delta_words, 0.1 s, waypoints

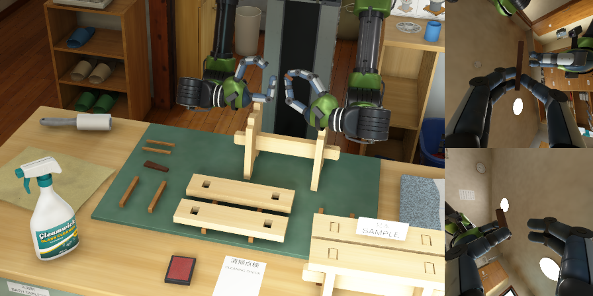R 138 728 1383, 76 -65 -7, -59 -73 36, 26, tips 0 -22 130, 12 20 130, -12 21 130. L 185 723 1330, -64 -45 62, -62 79 -6, 2, tips 0 9 144, 12 -10 146, -12 -9 146. Base. Camera 1058, 1 58 82, 100 -2 0

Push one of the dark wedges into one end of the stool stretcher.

R left 2 up 3 tipaway 0 close 1t500499500i500500500m500500500 L right 59 down 23 near 11 tipnear 16 ccw 6 tipright 1 close 1t500475485i500521490m500522488 B500500500
